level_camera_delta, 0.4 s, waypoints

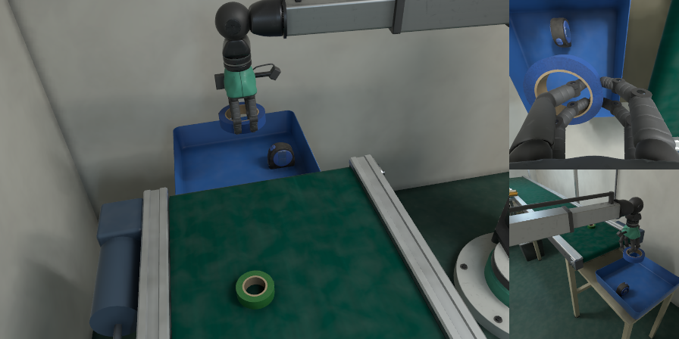R -66 565 887, 0 100 0, 15 0 -99, 13, tips 18 -14 145, 18 15 145, -18 15 145, -18 -15 146. Camera 1353, -5 62 78, 100 7 0

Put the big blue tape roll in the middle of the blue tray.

R486502542501500500487t501521488i500468482m500470483r500533481
